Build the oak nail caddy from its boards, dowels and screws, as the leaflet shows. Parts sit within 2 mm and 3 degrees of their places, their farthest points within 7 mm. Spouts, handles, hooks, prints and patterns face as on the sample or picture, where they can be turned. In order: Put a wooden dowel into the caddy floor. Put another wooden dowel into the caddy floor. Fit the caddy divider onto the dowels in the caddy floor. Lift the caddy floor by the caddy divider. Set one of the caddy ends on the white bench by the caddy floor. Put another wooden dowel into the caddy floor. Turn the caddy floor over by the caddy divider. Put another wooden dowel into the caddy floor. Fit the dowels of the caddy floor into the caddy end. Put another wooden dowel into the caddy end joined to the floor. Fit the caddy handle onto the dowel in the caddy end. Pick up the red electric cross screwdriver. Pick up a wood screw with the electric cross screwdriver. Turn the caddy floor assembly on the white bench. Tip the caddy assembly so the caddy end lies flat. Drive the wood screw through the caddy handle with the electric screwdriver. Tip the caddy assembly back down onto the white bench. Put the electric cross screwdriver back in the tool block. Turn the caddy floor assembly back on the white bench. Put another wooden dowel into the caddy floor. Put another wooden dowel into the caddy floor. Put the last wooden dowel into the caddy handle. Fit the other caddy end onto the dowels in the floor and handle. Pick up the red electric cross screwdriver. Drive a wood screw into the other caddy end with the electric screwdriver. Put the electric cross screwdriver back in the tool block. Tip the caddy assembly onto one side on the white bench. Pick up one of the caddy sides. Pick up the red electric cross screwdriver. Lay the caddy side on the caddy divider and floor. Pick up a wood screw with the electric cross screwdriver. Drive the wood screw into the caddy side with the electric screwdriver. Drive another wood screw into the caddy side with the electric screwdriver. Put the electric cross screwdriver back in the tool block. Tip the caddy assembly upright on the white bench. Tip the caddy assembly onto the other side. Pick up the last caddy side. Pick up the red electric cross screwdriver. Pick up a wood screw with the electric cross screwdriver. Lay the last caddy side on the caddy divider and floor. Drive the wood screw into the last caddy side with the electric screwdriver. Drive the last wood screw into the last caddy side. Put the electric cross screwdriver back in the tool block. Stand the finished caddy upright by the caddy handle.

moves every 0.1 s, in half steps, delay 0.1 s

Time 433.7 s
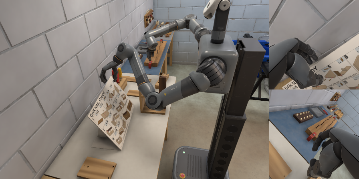C535 R522671604497600505507495600007t517529608i525563609m506544575r487540567e602598605 L449645489493598483600506494041t517482623i526425625m506425625r485425621e517648431

R563552511498530499500t500499500i500500501m500500501r500501500
R563552511498530499500t499501501i500504502m500500501r500500501
R562552514498532501500t499498502
R562552514498532501500
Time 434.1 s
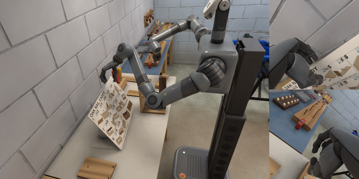C535 R535683607499600504530497595006t517530607i525561608m506544575r487540567e606600605 L449645489493598483600506494041t517482623i526425625m506425625r485425621e517648431

R562550512496532499500
R562550512496532499500
R562552514498532499500
R557552511498528499500
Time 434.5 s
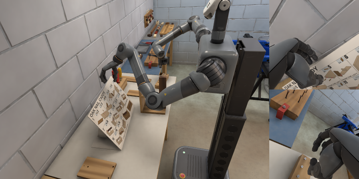C535 R549694610499600501553499585007t517530608i525563609m506544575r487540567e609602605 L449645489493598483600506494041t517482623i526425625m506425625r485425621e517648431

R546550510498522499500
R533546505498516501500
R518542503500510500500
R507532502500504500500
